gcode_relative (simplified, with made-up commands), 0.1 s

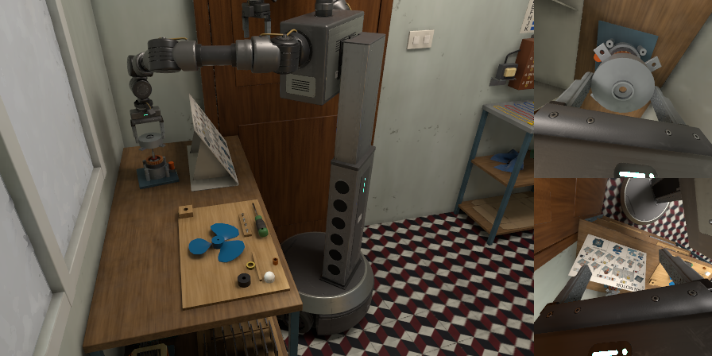R 312 44 533, -1 0 -100, -97 24 1, 110. L 591 424 185, 0 0 -100, 62 78 0, 92. Base. Camera -556 1379 842, 45 -73 -52, -85 -52 -2

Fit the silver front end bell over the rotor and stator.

T2 G91 G1 X-0.4 Y1.0 Z-2.7 A-0.1 B-0.1 C0.5 S82.3
